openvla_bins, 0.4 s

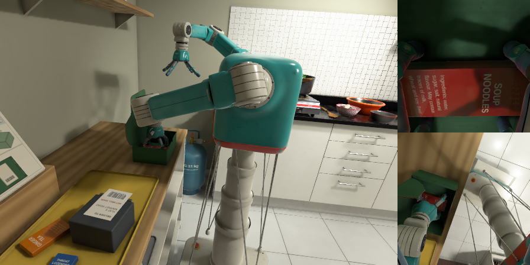R -91 -276 1104, -7 93 37, 85 25 -46, 126, tips 0 -105 99, 104 0 100, 0 104 100, -104 0 100. L -209 83 1067, -7 93 37, -77 18 -61, 108, tips 0 60 123, 60 0 123, 0 -61 123, -67 0 122. Base. Camera 1303, 7 -93 -37

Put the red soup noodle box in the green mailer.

128 128 128 128 128 128 255 128 128 128 128 128 128 128 128 128 128 128 128 130 112 122 128 128 128 170 128 119 129 116 128 129 128 140 129 140 128 131 128 128 128
